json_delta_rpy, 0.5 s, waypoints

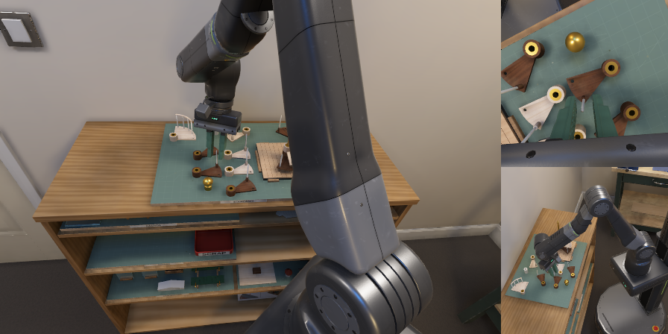R 520 -132 928, -11 18 -98, 87 50 0, 20. Base. Camera 75 242 1409, 48 -57 -67, -72 -69 7

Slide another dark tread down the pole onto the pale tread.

{"arm": {"position": {"x": -0.8, "y": -0.4, "z": -19.7}, "rotation": {"roll": -0.3, "pitch": -0.1, "yaw": -0.1}}, "base": {"forward": -0.2, "left": 0.1, "turn_left": 0.0}}
